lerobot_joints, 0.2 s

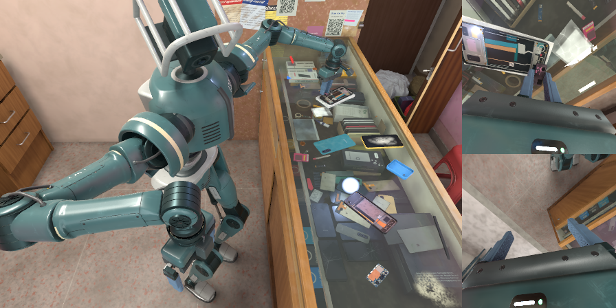R joints 31 106 -11 126 -66 98 -148, 285 -387 261, 0 0 -100, 0 100 0, 110. L joints 86 96 -101 73 97 -80 128, 287 663 56, -5 -6 -100, -46 -89 7, 20. Torso joints 462. Base. Camera 501 -594 882, -35 60 -72, 87 49 -2
{"right_j1.pos": 30.7, "right_j2.pos": 106.2, "right_j3.pos": -10.6, "right_j4.pos": 126.0, "right_j5.pos": -66.1, "right_j6.pos": 98.2, "right_j7.pos": -148.1, "right_grip.pos": 100, "left_j1.pos": 86.2, "left_j2.pos": 95.8, "left_j3.pos": -100.8, "left_j4.pos": 72.6, "left_j5.pos": 96.9, "left_j6.pos": -80.0, "left_j7.pos": 128.5, "left_grip.pos": 18, "t1.pos": 461.5, "forward.pos": 0.0, "left.pos": 0.0, "turn_left.pos": 0.0}

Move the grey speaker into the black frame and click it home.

{"right_j1.pos": 30.7, "right_j2.pos": 106.2, "right_j3.pos": -10.5, "right_j4.pos": 126.0, "right_j5.pos": -66.1, "right_j6.pos": 98.2, "right_j7.pos": -148.1, "right_grip.pos": 100, "left_j1.pos": 85.1, "left_j2.pos": 94.0, "left_j3.pos": -102.0, "left_j4.pos": 71.1, "left_j5.pos": 98.0, "left_j6.pos": -78.0, "left_j7.pos": 128.4, "left_grip.pos": 15, "t1.pos": 461.5, "forward.pos": -0.1, "left.pos": 0.1, "turn_left.pos": 0.0}
